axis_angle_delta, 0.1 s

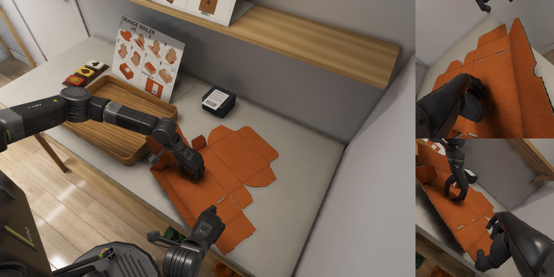R 442 -195 95, 24 11 -96, 87 42 26, 34, tips 16 13 111, 16 81 112, 6 44 75, -10 40 66, -22 39 60. L 523 35 16, -4 8 -100, -47 88 9, 19, tips 16 -33 122, 21 -65 122, 4 -68 123, -12 -73 122, -27 -76 109. Base. Camera 268 -421 894, 38 49 -78, 80 -60 1

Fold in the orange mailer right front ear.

right position: 0.2 -0.4 -2.6; rotation: 0.32 -0.60 -0.74 3.4; gripper: 2.9; thumb: 0.0 0.4 -0.1; index: 0.0 -0.4 0.0; middle: 0.0 0.0 -0.1; ring: 0.0 0.0 -0.1; little: 0.1 0.0 -0.1
left position: -0.4 0.6 -1.5; rotation: 0.83 0.56 -0.02 1.8; gripper: 3.7; thumb: -0.1 1.2 0.3; index: 0.0 -1.0 0.3; middle: 0.0 -0.5 0.2; ring: 0.0 0.0 0.0; little: 0.0 0.0 0.0
base: 0.0 0.0 0.0
